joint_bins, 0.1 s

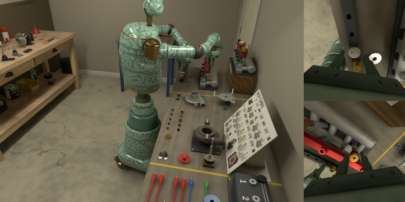R joints 87 -6 -74 52 -148 120 166, 543 42 174, 0 0 -100, 48 -88 0, 34. L joints 89 50 -106 125 101 -90 155, 362 197 70, 0 0 -100, 77 -64 0, 56. Torso joints 374. Base. Camera -70 -1654 851, 7 86 -50, 100 -8 0

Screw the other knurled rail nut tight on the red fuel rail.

131 128 122 127 137 124 92 79 128 128 128 128 128 128 128 131 128 128 128 128
